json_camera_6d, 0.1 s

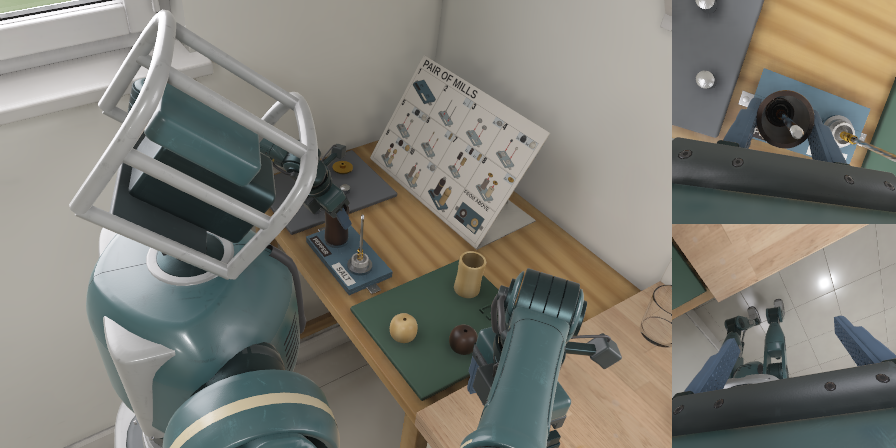R 193 235 728, -2 75 66, 32 63 -71, 110. L 2 -18 1368, 33 51 80, 62 53 -59, 52. Base. Camera 977, 2 -75 -66
{"right": {"position": [0.193, 0.235, 0.728], "rotation": [0.948, -0.198, 0.249, 0.318, 0.628, -0.711], "gripper": 0.110}, "left": {"position": [0.002, -0.018, 1.368], "rotation": [0.717, -0.683, 0.142, 0.616, 0.525, -0.587], "gripper": 0.052}, "base": [0.000, 0.000, 0.000]}

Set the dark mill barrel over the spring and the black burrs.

{"right": {"position": [0.193, 0.235, 0.728], "rotation": [0.948, -0.198, 0.249, 0.318, 0.627, -0.711], "gripper": 0.110}, "left": {"position": [0.002, -0.018, 1.369], "rotation": [0.717, -0.682, 0.144, 0.616, 0.525, -0.587], "gripper": 0.067}, "base": [0.000, 0.000, 0.000]}
